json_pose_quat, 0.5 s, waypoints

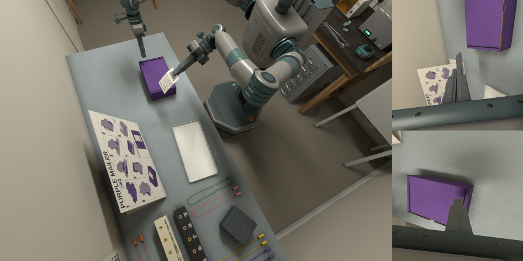R 754 -134 130, -1 34 -94, 3 -94 -34, 0. L 645 111 228, 81 10 -58, -58 -7 -82, 0. Base. Camera 839 679 960, -23 -32 -92, -93 35 11
{"right": {"position": [0.754, -0.134, 0.130], "rotation": [0.175, -0.984, -0.015, 0.002], "gripper": 0.000}, "left": {"position": [0.645, 0.111, 0.228], "rotation": [0.345, -0.665, 0.589, -0.303], "gripper": 0.000}, "base": [0.000, 0.000, 0.000]}

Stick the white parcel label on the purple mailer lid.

{"right": {"position": [0.755, -0.135, 0.130], "rotation": [0.171, -0.985, -0.015, 0.003]}, "left": {"position": [0.682, -0.032, 0.186], "rotation": [0.333, -0.639, 0.616, -0.319]}}
